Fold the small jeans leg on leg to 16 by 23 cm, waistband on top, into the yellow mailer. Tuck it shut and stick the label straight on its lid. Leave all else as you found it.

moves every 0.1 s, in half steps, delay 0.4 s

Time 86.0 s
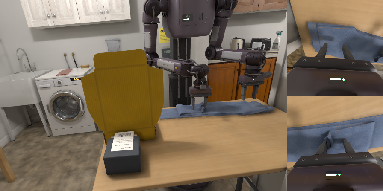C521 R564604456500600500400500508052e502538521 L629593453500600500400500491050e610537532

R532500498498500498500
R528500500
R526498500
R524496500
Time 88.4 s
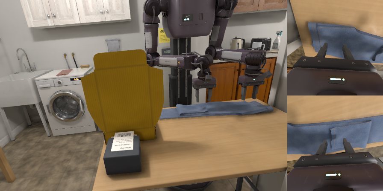C521 R566592456501600500400501505052e504538520 L629593453500600500400500491050e610537532

R430500503500494500500
R432500503
R432500503500496502500
R430502503500496502500
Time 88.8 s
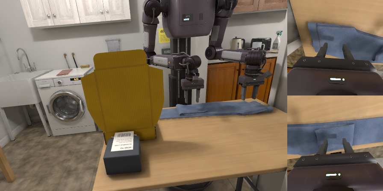C521 R551592456500600500400500502049e499536529 L629593453500600500400500491050e610537532

R428506503500496500500
R426510503500494500497
R426512503
R428512503500496502500
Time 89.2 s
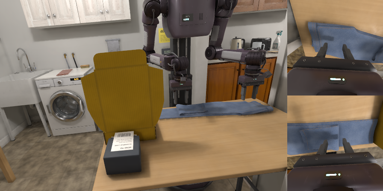C521 R536592456500600500400500498049e499534538 L629593453500600500400500491050e610537532

R436514503500496502500
R444516503500496500500
R458516503500496500500
R470514502500496500500
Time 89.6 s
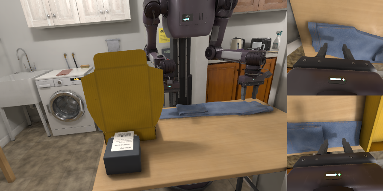C521 R519595457500600500400500495046e504532545 L629593453500600500400500491050e610537532

R482516502
R490518502
R492520502498500502500
R494520502
